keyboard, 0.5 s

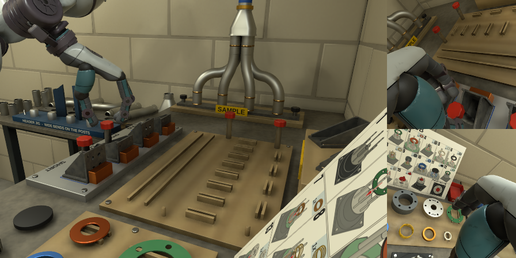R -342 -27 209, 0 100 0, 70 0 -71, 119, tips 21 -14 152, 30 130 154, 6 130 155. L -199 192 625, 0 100 1, -88 0 -47, 37, tips 21 -30 153, 34 -87 154, 8 -87 154. Base. Camera 295, 1 33 94, 100 -2 0

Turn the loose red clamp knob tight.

L> f9 x12 thumb 0 -6 0 index 0 7 0 middle 1 7 0
